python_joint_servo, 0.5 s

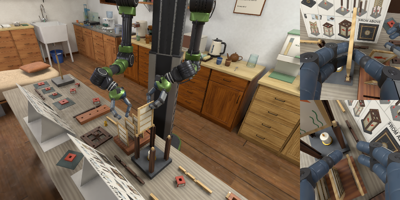R joints -4 4 96 58 -95 39, 549 -27 251, 51 51 -70, 71 -71 0, 21, tips 0 -20 145, 12 18 147, -12 19 147. L joints 3 -9 122 54 -89 56, 518 110 334, 71 -27 -66, -39 -92 -5, 0, tips 0 9 145, 12 -8 146, -12 -8 146. Torso joints 779. Base. Camera 1161 331 795, -80 -28 -54, -35 94 4
right.servo_j([-0.075, 0.063, 1.669, 1.010, -1.659, 0.688])
right.gripper.move(0.021)
right.move_thumb(0.000, -0.020, 0.145)
right.move_index(0.012, 0.018, 0.147)
right.move_middle(-0.012, 0.019, 0.147)
left.servo_j([0.046, -0.161, 2.136, 0.939, -1.548, 0.969])
left.gripper.move(0.000)
left.move_thumb(0.000, 0.009, 0.145)
left.move_index(0.012, -0.008, 0.146)
left.move_middle(-0.012, -0.008, 0.146)
torso.move(0.779)
base.move(0.000, 0.000, 0.000)

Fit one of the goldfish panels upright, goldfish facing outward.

right.move_middle(-0.012, 0.018, 0.146)
left.servo_j([0.043, -0.170, 2.108, 0.939, -1.525, 0.941])
left.move_thumb(0.000, -0.007, 0.138)
left.move_index(0.012, 0.006, 0.138)
left.move_middle(-0.012, 0.008, 0.138)
